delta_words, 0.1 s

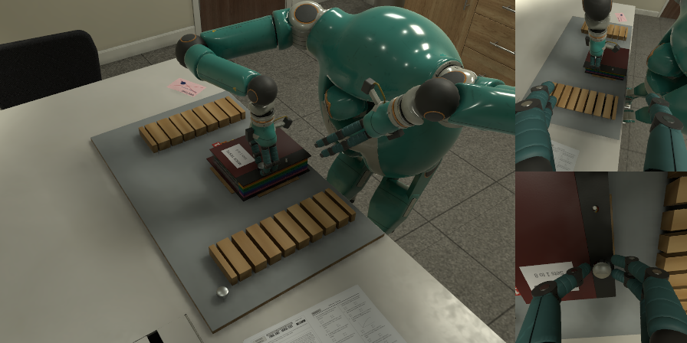R 9 851 969, 0 100 0, 49 0 -87, 29, tips 0 -24 145, 12 22 147, -12 22 147. L 186 619 805, -49 70 52, 73 1 68, 126, tips 0 75 145, 12 -74 147, -12 -74 147. Base. Camera 947, 0 67 74, 100 0 0

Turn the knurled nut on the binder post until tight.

R left 1 near 1 ccw 28 tipright 1 open 1t500500500i500500500m500500500 L right 0 B500500500
